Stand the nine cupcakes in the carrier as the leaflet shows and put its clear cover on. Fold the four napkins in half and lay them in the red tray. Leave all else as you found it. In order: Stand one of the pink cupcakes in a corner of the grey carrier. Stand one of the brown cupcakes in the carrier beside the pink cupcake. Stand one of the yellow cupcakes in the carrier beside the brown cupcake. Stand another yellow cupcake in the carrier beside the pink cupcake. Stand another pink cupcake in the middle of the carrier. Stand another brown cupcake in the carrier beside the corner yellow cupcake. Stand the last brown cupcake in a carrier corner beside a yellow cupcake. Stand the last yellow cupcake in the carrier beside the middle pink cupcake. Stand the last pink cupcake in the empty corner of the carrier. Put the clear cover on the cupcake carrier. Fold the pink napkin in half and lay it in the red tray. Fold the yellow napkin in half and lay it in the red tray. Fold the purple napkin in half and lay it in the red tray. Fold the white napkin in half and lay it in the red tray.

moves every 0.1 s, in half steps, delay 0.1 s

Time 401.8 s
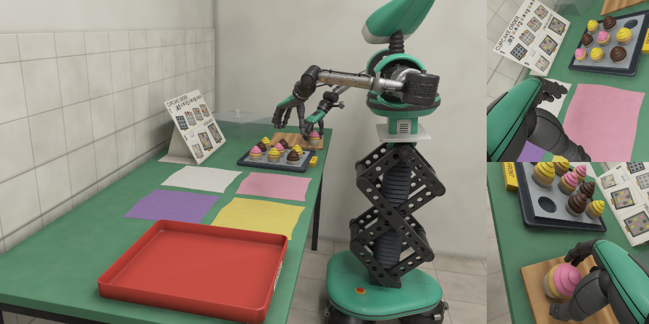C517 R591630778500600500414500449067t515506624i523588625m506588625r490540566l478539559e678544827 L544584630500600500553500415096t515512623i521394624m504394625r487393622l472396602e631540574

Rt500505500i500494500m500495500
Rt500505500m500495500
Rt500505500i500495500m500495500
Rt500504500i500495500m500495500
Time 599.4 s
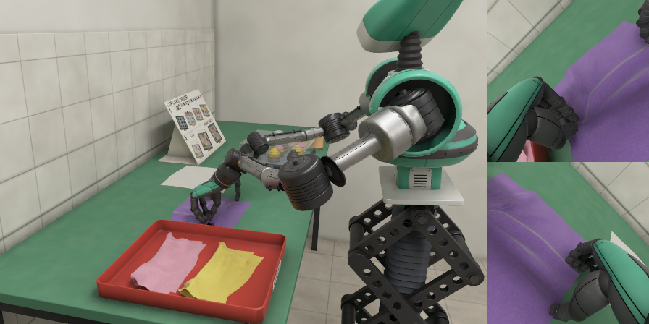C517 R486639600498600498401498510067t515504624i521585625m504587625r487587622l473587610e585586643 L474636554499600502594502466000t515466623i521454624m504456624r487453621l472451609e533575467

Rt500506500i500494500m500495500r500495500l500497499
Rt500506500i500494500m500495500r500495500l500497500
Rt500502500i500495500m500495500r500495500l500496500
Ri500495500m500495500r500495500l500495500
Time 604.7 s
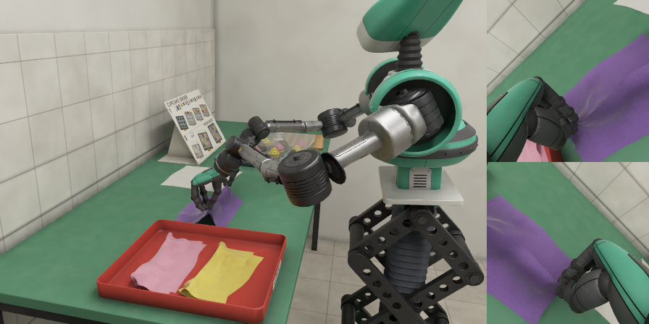C517 R487623600498600499401498510000t516531623i521544623m505543624r487547622l472549609e584581646 L474623553499600502594502466000t515465623i521453624m504456624r487453621l472451609e532571464

R504436500 L504436500e492472493
R504436500 L503436498
R503436498 L503436498
R504438500 L505438497
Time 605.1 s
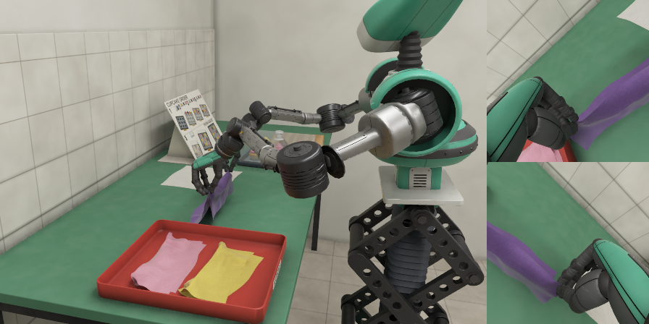C517 R488611600498600498401498510000t516531623i521544623m505543624r487547622l472549609e583578648 L475612553499600502594502466000t515465623i521453624m504456624r487453621l472451609e531567463

R503438498 L505438497
R504436500 L504436500
R503438498 L504438500
R504446500 L503448498
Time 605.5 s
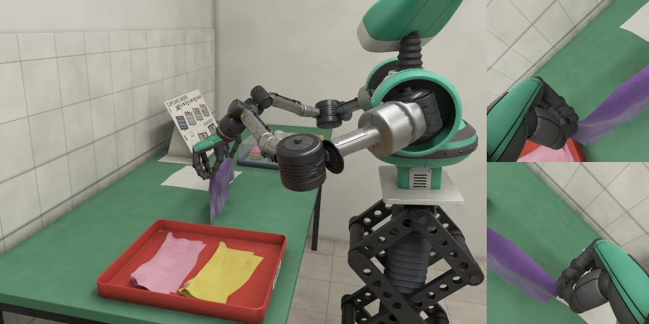C517 R488599600498600499401498510000t516531623i521544623m505543624r487547622l472549609e580575648 L476600553499600502594502466000t515465623i521453624m504456624r487453621l472451609e530563463

R503460498 L503460498
R503478501 L502476499
hold
hold
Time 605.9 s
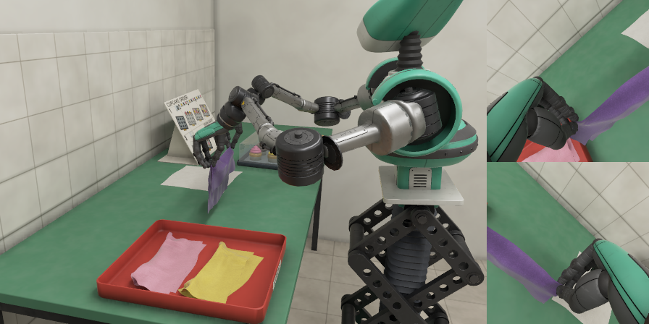C517 R489592600498600499401498510000t516531623i521544623m505543624r487547622l472549609e579572648 L476593553499600502594502466000t515465623i521453624m504456624r487453621l472451609e529560463

R500500500
hold
hold
hold
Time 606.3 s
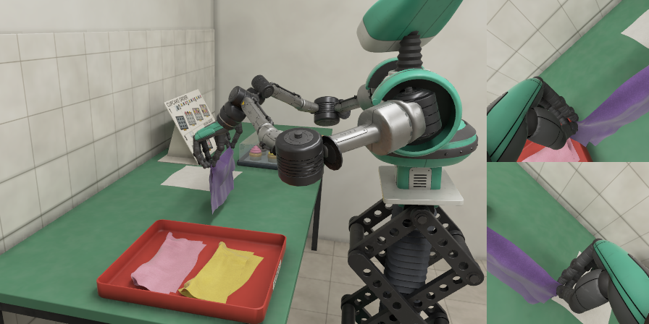C517 R489592600498600499401498510000t516531623i521544623m505543624r487547622l472549609e579572648 L476593553499600502594502466000t515465623i521453624m504456624r487453621l472451609e529560463

hold
hold
hold
hold
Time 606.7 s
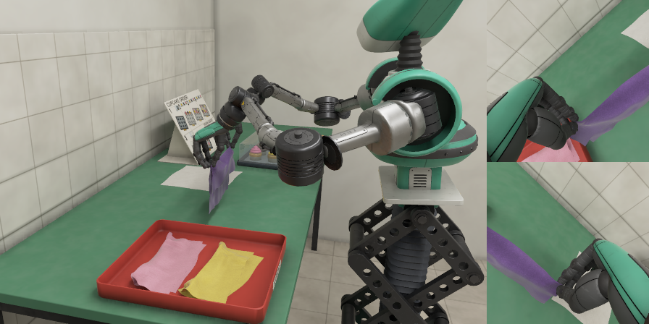C517 R489592600498600499401498510000t516531623i521544623m505543624r487547622l472549609e579572648 L476593553499600502594502466000t515465623i521453624m504456624r487453621l472451609e529560463

hold
hold
hold
hold
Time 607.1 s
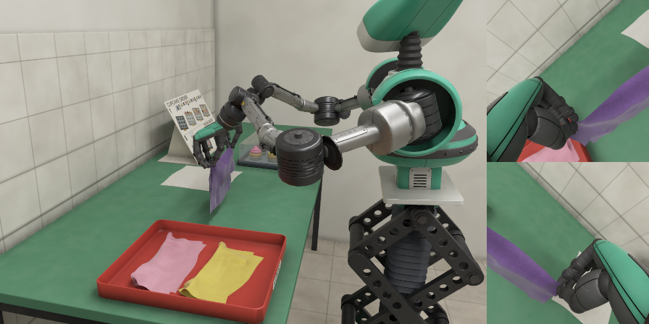C517 R489592600498600499401498510000t516531623i521544623m505543624r487547622l472549609e579572648 L476593553499600502594502466000t515465623i521453624m504456624r487453621l472451609e529560463

hold
hold
hold
hold
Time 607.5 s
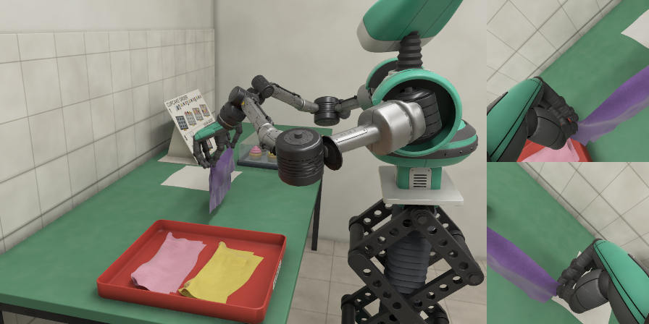C517 R489592600498600499401498510000t516531623i521544623m505543624r487547622l472549609e579572648 L476593553499600502594502466000t515465623i521453624m504456624r487453621l472451609e529560463

hold
hold
hold
hold
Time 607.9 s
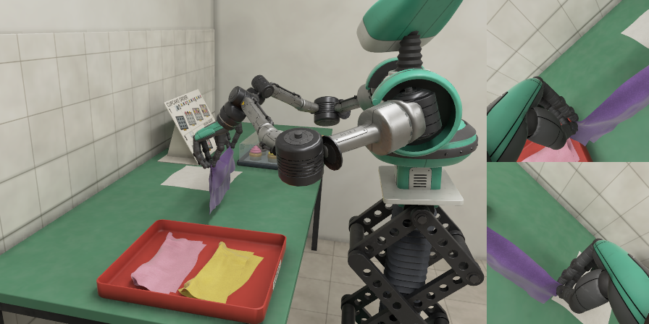C517 R489592600498600499401498510000t516531623i521544623m505543624r487547622l472549609e579572648 L476593553499600502594502466000t515465623i521453624m504456624r487453621l472451609e529560463

hold
hold
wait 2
B500503500
B499510500
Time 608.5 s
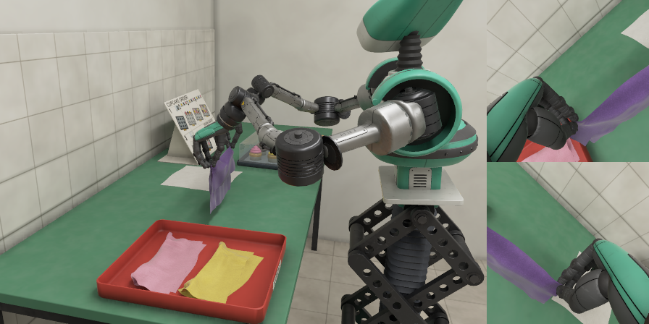C517 R489592600498600499401498510000t516531623i521544623m505543624r487547622l472549609e579572648 L476593553499600502594502466000t515465623i521453624m504456624r487453621l472451609e529560463

B498520499
B498529499
B497537499
B497544499
